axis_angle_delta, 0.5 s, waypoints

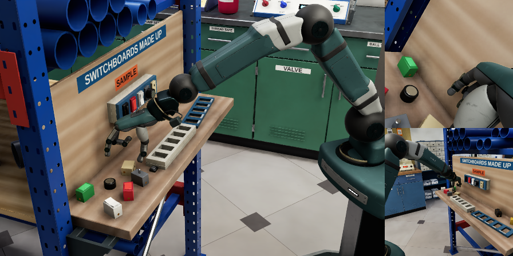R 724 -120 918, 27 3 -96, 92 -31 25, 47, tips 15 4 124, 16 89 126, 7 44 74. Base. Camera 909 936 1551, -30 -83 -47, -94 34 -1

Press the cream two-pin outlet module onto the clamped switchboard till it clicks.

position: -0.4 0.5 -0.4; rotation: 0.30 0.95 -0.11 14.3; gripper: 4.6; thumb: 0.0 0.0 0.0; index: -0.1 -0.1 0.0; middle: 0.0 0.0 0.0
base: 0.0 0.0 0.0
